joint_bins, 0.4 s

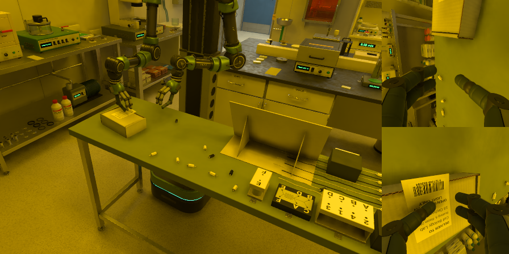R joints -8 1 98 -8 -100 -77, 471 -112 948, 6 53 -85, 10 84 53, 29, tips 0 -24 145, 12 23 147, -12 23 146. L joints -34 -24 123 -6 -88 27, 400 78 1000, 78 -9 -62, -61 7 -79, 28, tips 0 23 145, 12 -22 147, -12 -22 147. Torso joints 793. Base. Camera 1369 829 1608, -74 -43 -52, -52 85 4

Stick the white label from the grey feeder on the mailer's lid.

128 128 129 128 127 128 61 128 128 128 128 128 128 128 128 128 128 128 128 128 128 128 56 128 128 128 128 128 128 128 128 128 128 128 128 128
